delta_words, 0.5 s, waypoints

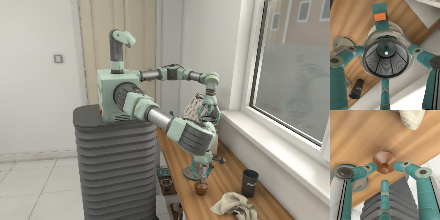R 188 650 918, 0 100 0, -87 0 -49, 39, tips 0 -26 146, 24 14 146, -24 14 146. L 275 491 1295, 0 100 0, 18 0 98, 93, tips 0 58 147, 46 -25 147, -47 -26 147. Base. Camera 740, 1 32 95, 100 -2 0

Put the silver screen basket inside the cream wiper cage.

R right 1 down 13 away 1 tipaway 0 close 15t500508500i493496500m507496500 L right 0 open 17t500504499i510493499m493495500 B500500500
